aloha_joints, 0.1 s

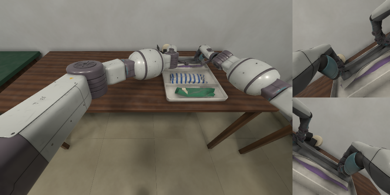R joints 91 48 -63 71 30 -18 43, 1038 -389 870, 59 7 -81, 80 8 59, 0, tips 22 49 154, 28 66 155, 6 63 154. L joints 108 4 -92 60 4 -50 87, 1035 -184 870, 58 -6 -81, -81 9 -58, 0, tips 19 -45 153, 30 -61 154, 6 -62 154. Torso joints 374. Base. Head 0 49. Camera 233 0 1321, 66 0 -75, 0 -100 0
[1.881, 0.064, -1.601, 1.040, 0.077, -0.875, 1.526, 0.00, 0.019, -0.045, 0.153, 0.030, -0.061, 0.154, 0.006, -0.062, 0.154, 1.595, 0.835, -1.100, 1.235, 0.521, -0.319, 0.753, 0.00, 0.022, 0.049, 0.154, 0.028, 0.066, 0.155, 0.006, 0.063, 0.154, 0.374, 0.000, 0.000, 0.000, 0.003, 0.849]

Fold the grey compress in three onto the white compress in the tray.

[1.881, 0.064, -1.601, 1.040, 0.077, -0.875, 1.526, 0.06, 0.021, -0.043, 0.154, 0.030, -0.070, 0.154, 0.006, -0.073, 0.154, 1.595, 0.835, -1.100, 1.235, 0.521, -0.319, 0.753, 0.08, 0.021, 0.042, 0.153, 0.030, 0.074, 0.154, 0.006, 0.074, 0.154, 0.374, 0.000, 0.000, 0.000, 0.004, 0.848]
